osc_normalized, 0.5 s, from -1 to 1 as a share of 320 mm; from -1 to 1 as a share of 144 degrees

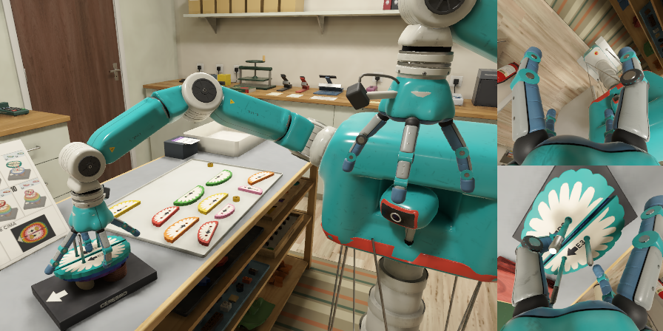R 467 -588 101, 0 -1 -100, 28 96 -1, 65, tips 0 -39 123, 95 0 109, 0 39 123, -95 0 110. L 418 -18 377, 0 0 -100, 0 -100 0, 126, tips 0 73 123, 73 0 123, 0 -73 123, -73 0 123. Base. Camera 904 -5 550, -84 -42 -35, -45 89 1

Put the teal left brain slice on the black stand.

[0.000, 0.002, 0.042, 0.000, 0.000, 0.000, -0.03, 0.000, -0.003, -0.001, 0.000, 0.000, 0.000, 0.000, 0.000, 0.000, -0.003, 0.000, -0.002, -0.002, 0.000, 0.040, 0.000, 0.000, 0.000, -1.00, 0.000, 0.000, 0.000, 0.000, 0.000, 0.000, 0.000, 0.000, 0.000, 0.000, 0.000, 0.000, 0.000, 0.000, 0.000]
